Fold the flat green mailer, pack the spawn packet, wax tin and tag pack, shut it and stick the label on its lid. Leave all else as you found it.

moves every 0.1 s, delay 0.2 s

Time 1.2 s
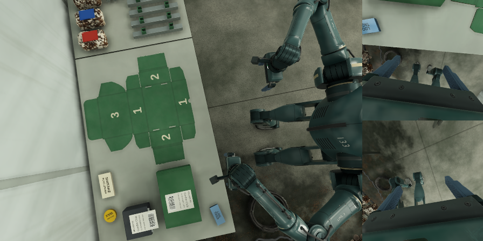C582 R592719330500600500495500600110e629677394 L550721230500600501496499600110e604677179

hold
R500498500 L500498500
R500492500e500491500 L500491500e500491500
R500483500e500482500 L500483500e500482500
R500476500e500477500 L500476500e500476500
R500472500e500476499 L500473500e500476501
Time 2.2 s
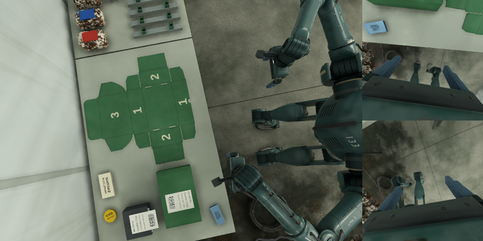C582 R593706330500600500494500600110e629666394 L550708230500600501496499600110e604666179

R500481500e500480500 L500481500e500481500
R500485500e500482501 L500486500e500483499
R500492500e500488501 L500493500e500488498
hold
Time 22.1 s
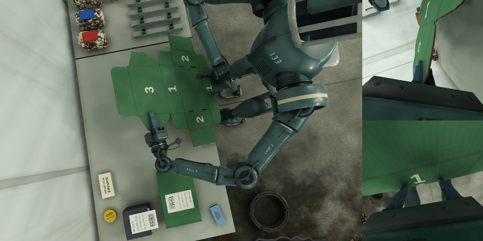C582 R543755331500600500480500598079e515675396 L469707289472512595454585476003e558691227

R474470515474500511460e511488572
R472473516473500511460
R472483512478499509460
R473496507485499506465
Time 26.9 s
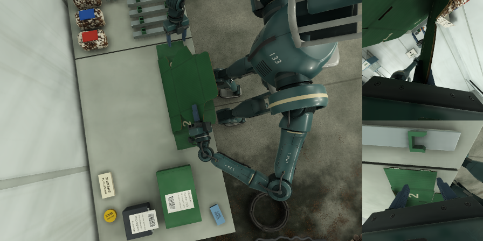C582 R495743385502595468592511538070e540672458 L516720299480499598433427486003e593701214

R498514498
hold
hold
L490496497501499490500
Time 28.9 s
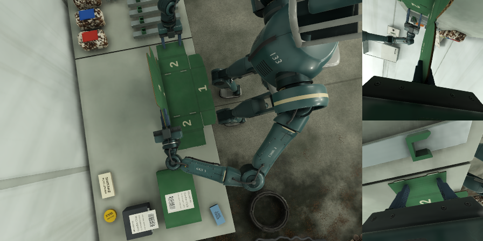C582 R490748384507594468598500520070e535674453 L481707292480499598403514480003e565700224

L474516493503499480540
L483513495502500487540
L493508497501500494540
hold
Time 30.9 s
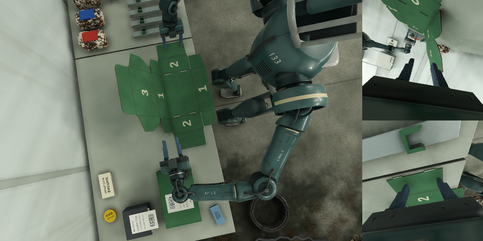C582 R493744382506595469598501520070e536672454 L492712261481523595404514477039e577691216

R535499462507501511500 L514506513480515527500
R534499463507502510500 L512507515480515527500
R534500463506502510500 L510508517479515526500
R534500463506502510500 L509511525479518523500
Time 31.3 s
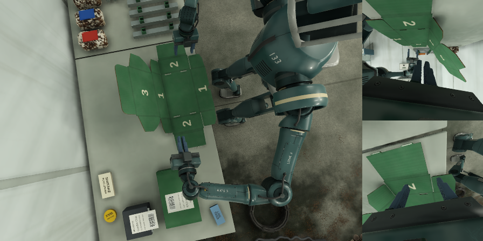C582 R505740370493597476597512519070e533665449 L500713264484541590403476494008e585687213

R535500463506502510500 L508514532479521520500
R534500463506502511500 L506517539479524518500e479501506
R532499465506502510500e483492427 L503520544479525517500e470500510
R521499478504501506500 L502521546479525516500
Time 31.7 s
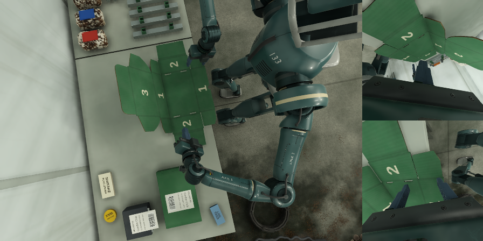C582 R521740353476596487595527519070e522661429 L505718274487563576423445533000e585686213

L501521546478525516500
R500501500 L500520546478524517500
L499518542480523516500
R500500500500500500500 L499511526487515510500
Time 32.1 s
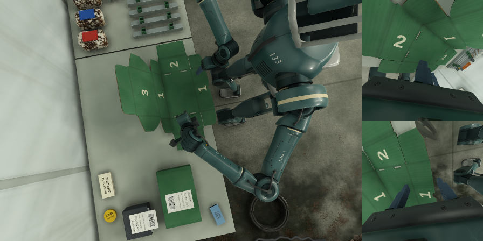C582 R530740343466594493592535519070e518658409 L506726293494582557456447572000e571687218

R500500500
L500501500
hold
hold
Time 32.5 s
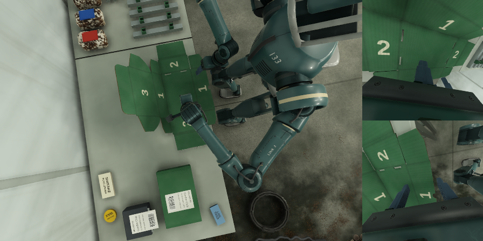C582 R530740343466594493592534519070e518659409 L506731305491591541482458589000e559687225

hold
R498511499 L497518510498500500500
R497522498 L494535520496500499500
R496528497 L493541521496501499500
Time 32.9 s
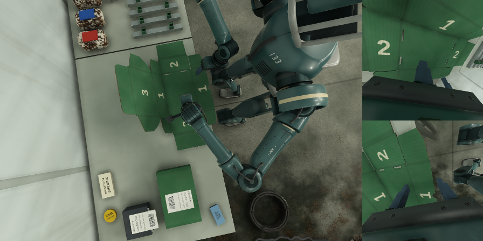C582 R530740343466594493592535519070e518659409 L506731305491591541481458589000e560688225

R496525497 L495533515497500500500
R495516498 L498525507
R492506498 L499519503
R490500498 L500511500
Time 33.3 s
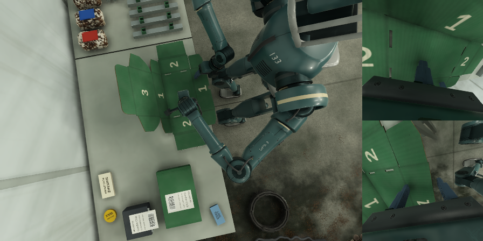C582 R528750342466594493592534519070e516666406 L503745312492593537482462591000e553693231

R490498498
R491488498498500499500 L501508500
R492477498496499499500e504484516
R489471496494498498500e506482521
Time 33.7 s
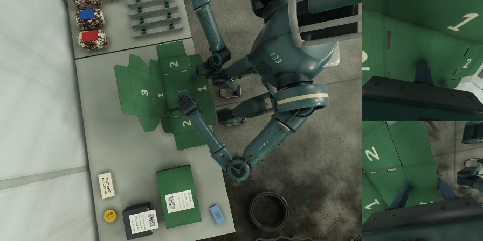C582 R525751341466594493592534519070e516666407 L503749313491593537481462591000e553695232

R485472495494498496500e507485522
R480476494495499493500e506489521 Le498500501
R477480493496499490479
R478489493495499487500
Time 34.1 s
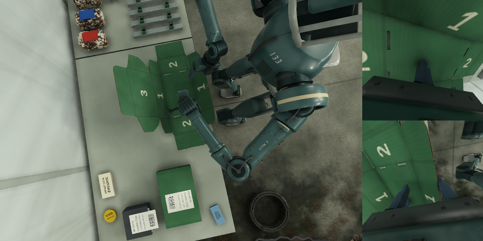C582 R521740341472595486593531519071e518661414 L503749313491593537481462591000e553695232

R483498495494499486460 L503508500500501498500
R495508501493499486460
R505515505493499488462
R506516504495500493500
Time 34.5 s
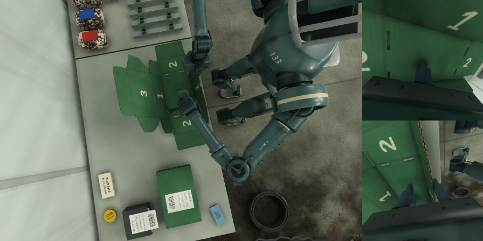C582 R514737339490597479597514520046e519661421 L503749313491592537481462590000e553694232

R502513500498500497500
R499508499
hold
hold
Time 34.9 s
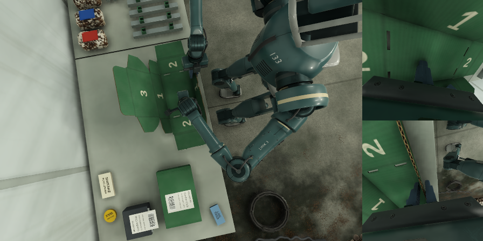C582 R517742340499596473598506520013e520668426 L503749313491592537481462591000e553694232

R499501500500500500487
hold
hold
hold
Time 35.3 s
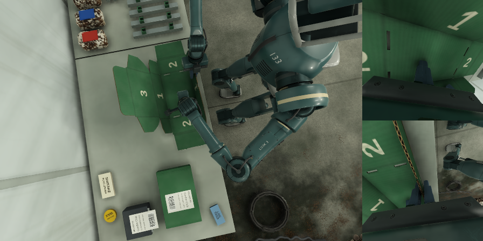C582 R516742340499596473598507520006e520668426 L503749313491592537481462591000e553694232

hold
R502504500
R502507500
R502508500
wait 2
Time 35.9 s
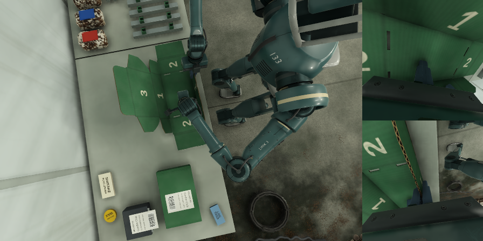C582 R516742340497596473598508520003e520668426 L503749313491592537482462591000e553694232

L503491492500497497500
L505475484502492494500
L505472476505482490500
L505481472507473485500
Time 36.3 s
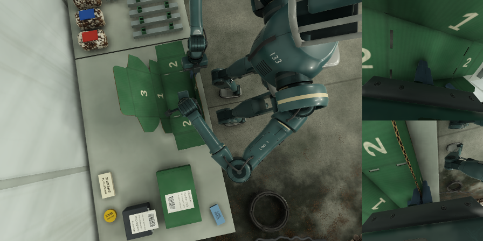C582 R516742340498596473598508521003e520668426 L504746311492593537478462590000e553694231

L505489469508468482500
L504490469508467482500
L504491469508467483500
L504490469508467483500
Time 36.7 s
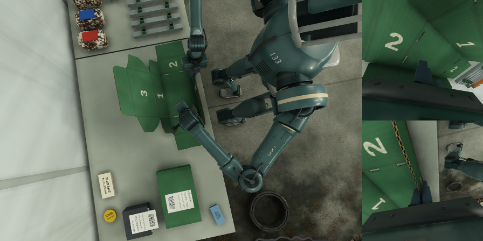C582 R516742340498596473598508521003e520668426 L506739301496590543444462574000e561690224

L504491469508468483500
L503491469508468483500
L501493470508468482500e521490490
L497495471508469483500e519493492
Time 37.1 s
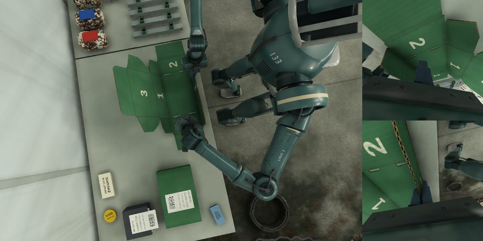C582 R516742340498596473598508521003e520668426 L507734288495586551410474535000e572688217

L487500472507477486500e508499497
L477506472507486490500e493504503
L465513476507497495500
L457518480506504499500
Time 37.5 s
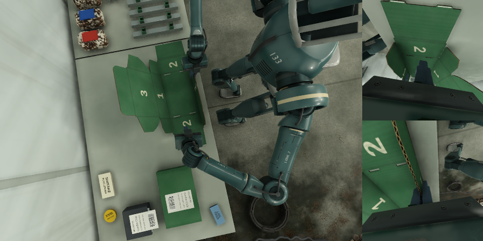C582 R516742340498596473598508521003e520668426 L505733274492580559401497490000e580686214

L454521484506507501500
L455520486505507501500
L470515491503505501500
L487507497
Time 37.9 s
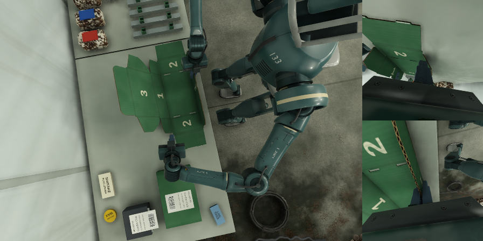C582 R516742340498596473598508521003e520668426 L487739266497574567400501494000e566691221

hold
hold
hold
hold
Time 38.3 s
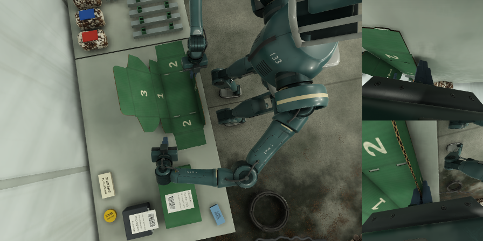C582 R516742340498596473598508521003e520668426 L482742264498573568400500497000e558694227

hold
L499501500
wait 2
L498503514500501500500
L499504527501502500540
L510498529501500500540
L522490521502496500540
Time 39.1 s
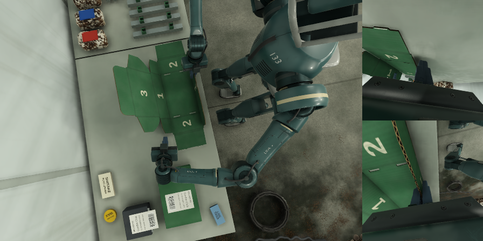C582 R516742340498596473598508521003e520668426 L482742266498573568400500497000e558694228

L528488521503491500540
L526491527503489500540
L521495532502489500537
L516498536501490500500e513494492
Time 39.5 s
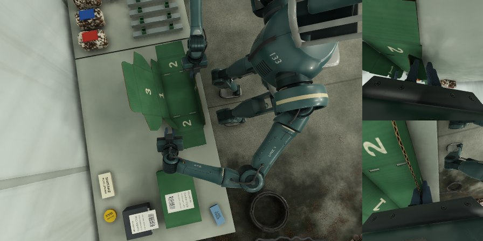C582 R516742340498596473598508521003e520668426 L489740277494572569400500492026e565694222

L510501538500491500500
L503504539500490500500
L495508537500487499500
L490512534498483499500
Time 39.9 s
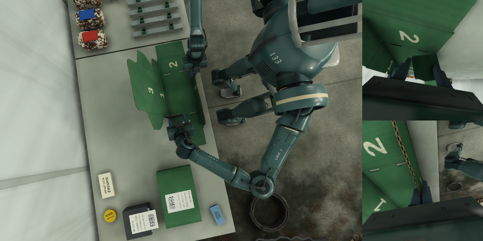C582 R516742340498596473598508520003e520668426 L496738291483571568403499477062e572692218

L486513526498481499500
L486512519499482499500
L491508510499488499500
L496503504
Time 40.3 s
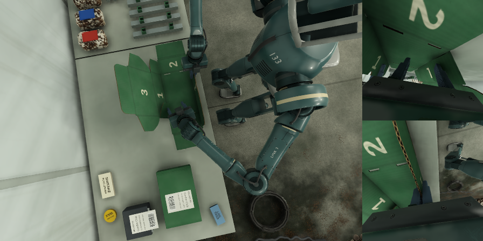C582 R516742340497596473598508520003e520668426 L493742304469573561410499456063e566692221

hold
L500499498500501500460
L507488489499507499460
L513476479498514498460
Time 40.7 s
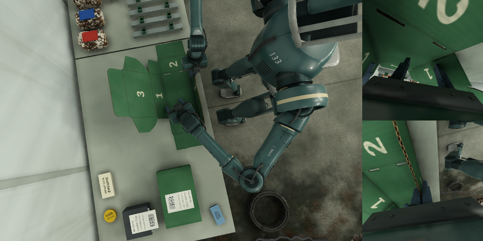C582 R516742340497596473598508520003e520668426 L491744307463573557416500447062e564693223

L513474471495517497460
L509479466493517497461
L502489460492516497500
L498497457491514497500
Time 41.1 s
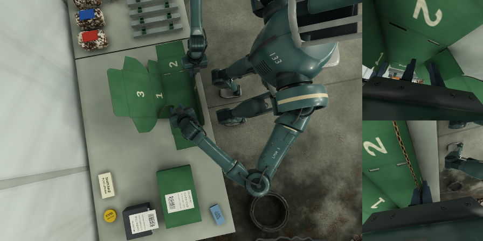C582 R516742340497596473598508520003e520668426 L495737300474576559408500460030e568689220

L506505461491511497500
L520510466492508497500
L535513472493505498500
L545513479494504499500
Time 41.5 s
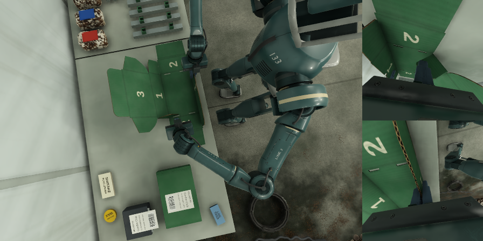C582 R516742340497596473598508520003e520668426 L496734283488584553402499479000e569686219

L551511487494504499500
L553510494495504499500
L553508500495504499500
L549507507496505499500
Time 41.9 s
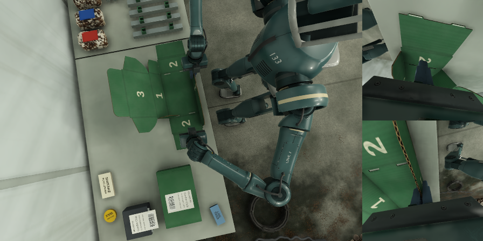C582 R516742340497596473598508520003e520668426 L514739274493589546401499486000e584685213

L529505520498504499500e506496499
L506504530499502499500
L483502525499499499500
L470501515500497499500
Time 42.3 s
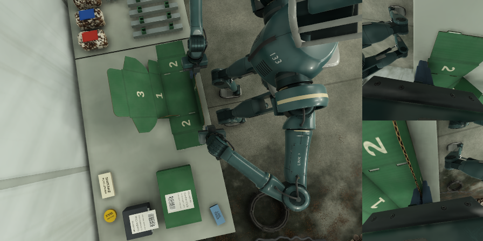C582 R516742340497596473598508520003e520668426 L532742276496591541400499491000e595682210

L461499510500494500500
L460498513500492500500
L465498522500492500500
R503508501 L472499530500493501500
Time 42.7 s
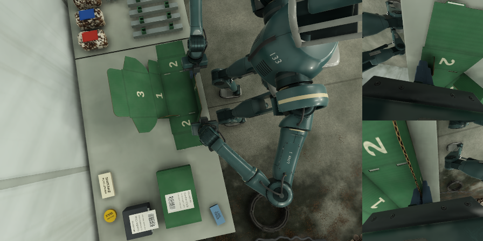C582 R516742339497596473598508520003e520668426 L523742285495591540401500488000e582685213

L485500537500496501500e468501516
L498501540e473501515
L511501538
L520502534
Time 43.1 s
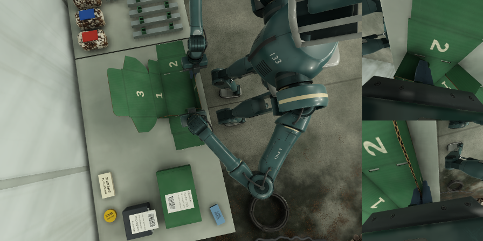C582 R516742339497596473598508519003e520668426 L512742295492591539402500479000e567687220

L516502520
hold
hold
L499501498
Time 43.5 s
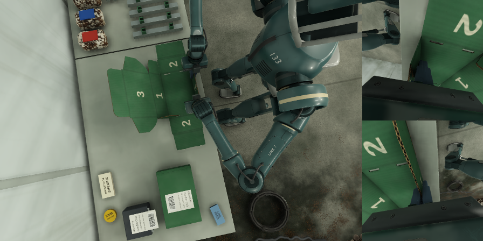C582 R516742340497596473598508520003e520668426 L517742310491592539402499479000e561688224

L488499485
L479498469
L483498458
L495499455500501500540
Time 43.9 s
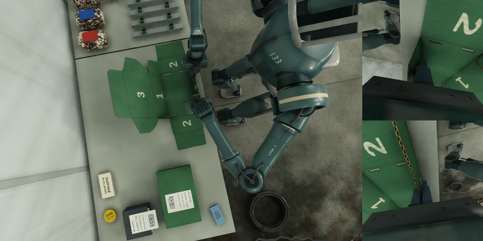C582 R516742340497596473598508520003e520668426 L516742308491591540402500479000e562688223

L506497460499505501540
L511494469497510502539
L507490482494520503500
L498485492491529505500
